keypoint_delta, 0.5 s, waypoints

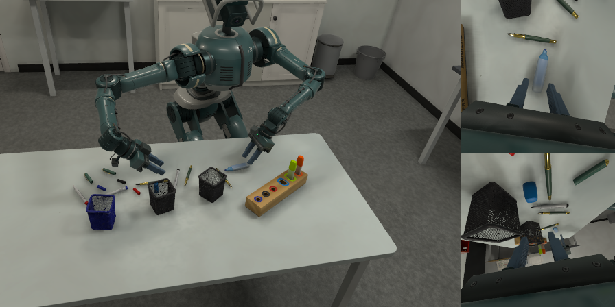R -166 928 1057, 73 66 18, -25 1 97, 40. L 162 996 1228, -45 87 -21, -42 0 91, 38. Base. Camera 1045, 6 62 78, 100 -9 0

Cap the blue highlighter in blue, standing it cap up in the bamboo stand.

R451550500501498494507497495 L500500500 B500500500
